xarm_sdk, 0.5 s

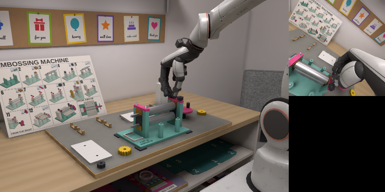R 539 -74 157, 2 1 -100, 100 -5 2, 12, tips 21 51 176, 35 83 178, 9 86 177, -14 60 80, -31 59 72. Base. Camera -160 634 415, 75 -61 -27, -63 -78 2
arm.set_servo_cartesian([538.7, -73.6, 156.9, 178.8, -0.6, 87.0])
arm.set_gripper_position(76)
arm.move_thumb(21.0, 50.7, 175.9)
arm.move_index(34.8, 82.8, 178.1)
arm.move_middle(8.7, 85.6, 177.4)
arm.move_ring(-14.1, 60.3, 79.6)
arm.move_little(-30.9, 59.1, 72.2)
base.move(0.0, 0.0, 0.0)

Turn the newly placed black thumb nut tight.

arm.set_servo_cartesian([538.0, -74.1, 156.3, 179.0, 0.0, 72.6])
arm.set_gripper_position(0)
arm.move_thumb(23.6, 73.4, 167.8)
arm.move_index(31.6, 69.5, 173.2)
arm.move_middle(8.3, 75.7, 173.2)
arm.move_ring(-14.3, 60.6, 79.2)
arm.move_little(-30.3, 59.1, 72.2)
base.move(0.1, 0.1, 0.0)
